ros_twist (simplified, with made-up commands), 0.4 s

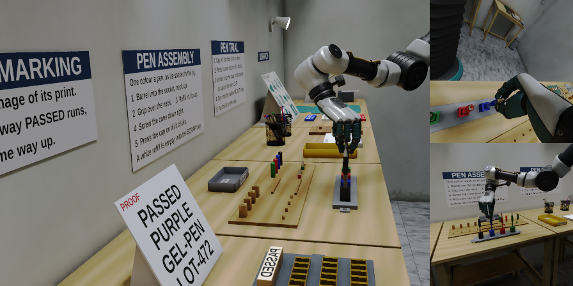R 495 -317 131, 0 0 -100, 5 100 0, 4, tips 15 36 124, 24 56 126, 6 55 126, -10 40 66, -21 39 60. Base. Camera 1478 355 394, -62 -76 -20, -77 64 -5

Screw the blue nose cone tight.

twist: {linear: {x: 0.001, y: 0.000, z: -0.003}, angular: {x: -0.01, y: 0.01, z: -1.13}}
gripper: {position: 0.000}
thumb: {thumb_x: 0.005, thumb_y: 0.024, thumb_z: -0.009}
index: {index_x: -0.002, index_y: -0.007, index_z: -0.004}
middle: {middle_x: 0.000, middle_y: -0.005, middle_z: -0.004}
ring: {ring_x: 0.000, ring_y: 0.000, ring_z: -0.006}
little: {little_x: 0.001, little_y: 0.000, little_z: -0.008}
cmd_vel: {linear: {x: 0.000, y: 0.000}, angular: {z: 0.000}}
